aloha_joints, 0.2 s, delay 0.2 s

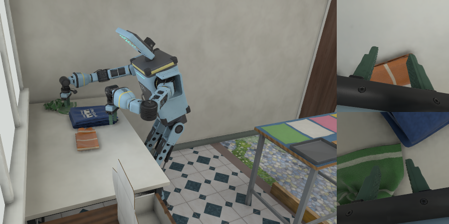R joints 88 31 -58 44 60 -91 34, 632 -390 875, -2 -4 -100, 43 90 -5, 43. L joints 97 51 -76 121 85 -97 29, 411 217 980, 0 -1 -100, 64 77 0, 50. Torso joints 459. Base. Camera 805 1793 1769, -41 -82 -40, -90 43 6
[1.690, 0.889, -1.329, 2.115, 1.479, -1.693, 0.511, 0.46, 1.532, 0.535, -1.020, 0.773, 1.056, -1.590, 0.593, 0.40, 0.459, 0.000, 0.000, 0.000]

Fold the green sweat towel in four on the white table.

[1.690, 0.889, -1.329, 2.115, 1.479, -1.693, 0.511, 0.46, 1.511, 0.474, -1.021, 0.650, 1.024, -1.523, 0.626, 0.40, 0.459, 0.000, 0.000, 0.000]
